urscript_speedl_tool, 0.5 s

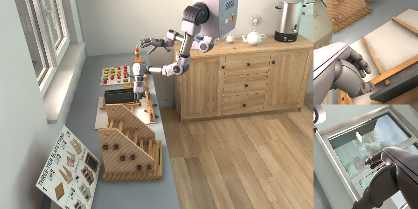R -139 798 2256, -85 51 -10, -39 -75 -53, 96, tips 15 -12 123, 26 105 124, 5 106 125, -16 106 122, -40 102 103. L -205 1015 1839, -15 99 6, -10 -7 99, 18, tips 15 -30 124, 22 -63 125, 5 -63 125, -11 -40 66, -27 -38 60. Base. Camera 1083, -3 50 87, 100 6 0

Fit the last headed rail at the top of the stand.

speedl(in_tool([0.000, 0.000, 0.000, 0.00, 0.00, 0.00]), a=5) # right
rq_move(0) # right
set_thumb([0.000, 0.000, 0.000]) # right
set_index([0.000, 0.000, 0.000]) # right
set_middle([0.000, 0.000, 0.000]) # right
set_ring([0.000, 0.000, 0.000]) # right
set_little([0.000, 0.000, 0.000]) # right
speedl(in_tool([-0.008, -0.004, 0.057, 0.00, 0.00, 0.00]), a=5) # left
rq_move(208) # left
set_thumb([0.000, 0.000, 0.000]) # left
set_index([0.000, 0.000, 0.000]) # left
set_middle([0.000, 0.000, 0.000]) # left
set_ring([0.000, 0.000, 0.000]) # left
set_little([0.000, 0.000, 0.000]) # left
set_base([0.000, 0.000, 0.000])
